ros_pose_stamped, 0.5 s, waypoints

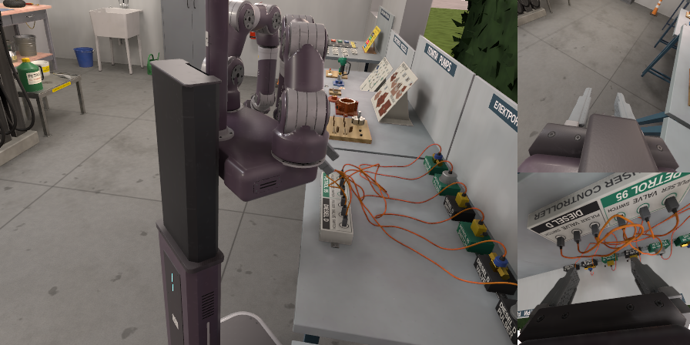R 350 -28 1041, 48 -59 -65, 79 62 3, 94. L 350 465 1047, 26 78 -57, 95 -31 1, 44. Base. Camera -487 -810 1605, 50 72 -48, 83 -55 6
right_pose: {position: {x: 0.3499, y: -0.0282, z: 1.0412}, orientation: {x: 0.403, y: 0.814, z: -0.173, w: 0.381}}
right_gripper: {position: 0.0938}
left_pose: {position: {x: 0.3498, y: 0.4652, z: 1.0469}, orientation: {x: -0.715, y: -0.524, z: -0.377, w: 0.267}}
left_gripper: {position: 0.0437}
base: {forward: 0.0000, left: 0.0000, turn_left: 0.000}

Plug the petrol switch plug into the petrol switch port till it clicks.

right_pose: {position: {x: 0.3480, y: -0.0041, z: 1.0264}, orientation: {x: 0.322, y: 0.826, z: -0.163, w: 0.433}}
left_pose: {position: {x: 0.3501, y: 0.4652, z: 1.0469}, orientation: {x: -0.715, y: -0.524, z: -0.378, w: 0.268}}
base: {forward: 0.0000, left: -0.0001, turn_left: 0.000}
